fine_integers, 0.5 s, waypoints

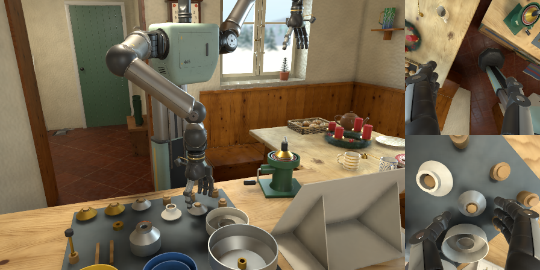R 508 -301 72, 0 1 -100, -32 95 1, 82, tips 0 -51 145, 23 48 147, 0 49 147, -23 49 147. L 364 429 566, 0 0 -100, 0 -100 0, 126, tips 0 76 145, 23 -74 147, 0 -74 147, -23 -74 147. Base. Camera 1231 -857 607, -74 60 -31, 63 77 -2
50820,-30127,7189,5142,-30961,-187,8231,0,-5107,14517,2303,4844,14698,0,4894,14682,-2303,4853,14657,36416,42889,56630,31404,-11,-31,12610,0,7573,14487,2303,-7405,14655,0,-7405,14655,-2303,-7405,14655,0,0,0

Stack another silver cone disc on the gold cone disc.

50734,-29893,3111,5109,-30954,-229,8288,0,-5187,14526,2303,4880,14697,0,4888,14677,-2303,4888,14656,36435,42870,56625,31411,-11,-33,12610,0,7573,14486,2303,-7404,14655,0,-7405,14655,-2303,-7405,14655,8,12,2
